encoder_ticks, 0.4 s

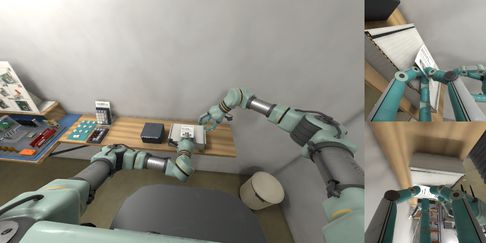R joints 77 29 -86 73 -96 74 40, 594 -71 124, 1 53 -85, -91 35 20, 24, tips 0 -20 147, 17 10 147, -17 10 147. L joints 49 18 -95 112 15 -116 -48, 525 21 85, 94 -2 -34, 34 -1 94, 0, tips 0 8 146, 6 -4 146, -5 -4 147. Torso joints 458. Base. Head 6 46. Camera 107 7 644, 69 7 -72, 10 -100 0
2926,2375,1066,2876,956,2885,2508,24,0,-20,147,17,10,147,-17,10,147,2603,2258,962,3321,2221,733,1497,0,0,8,146,6,-4,146,-5,-4,147,458,0,0,2048,2112,2570

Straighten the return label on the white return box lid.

2919,2263,1060,2814,931,2856,2569,24,0,-20,147,18,10,147,-17,10,147,2603,2258,962,3321,2222,733,1496,3,0,-5,139,-9,5,135,12,6,135,458,0,0,2048,2110,2570
